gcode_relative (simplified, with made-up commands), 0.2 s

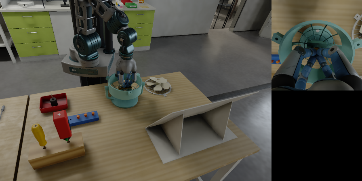R 311 327 116, 0 0 -100, 34 94 0, 8, tips 0 -13 157, 13 0 157, 0 14 157, -14 0 157. Base. Camera 1036 395 654, -78 -1 -62, -7 99 8

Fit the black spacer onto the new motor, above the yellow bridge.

G91 G1 X0.0 Y0.5 Z-4.3 A0.0 B0.0 C0.0 S0.0
